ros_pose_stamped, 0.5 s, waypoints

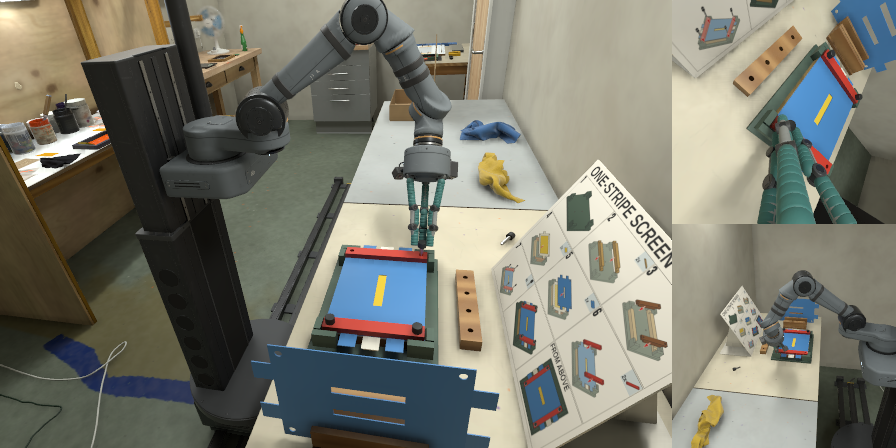R 575 -119 78, 0 -59 -81, 0 -81 59, 21. Base. Camera 583 -860 572, -22 83 -52, 97 22 -7
pose: {position: {x: 0.5751, y: -0.1188, z: 0.0778}, orientation: {x: 0.951, y: -0.001, z: 0.000, w: 0.309}}
gripper: {position: 0.0206}
base: {forward: 0.0000, left: 0.0000, turn_left: 0.000}

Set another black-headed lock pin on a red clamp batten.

pose: {position: {x: 0.5739, y: -0.1196, z: 0.0687}, orientation: {x: 0.976, y: 0.000, z: -0.001, w: 0.216}}
gripper: {position: 0.0103}
base: {forward: 0.0000, left: 0.0006, turn_left: 0.000}
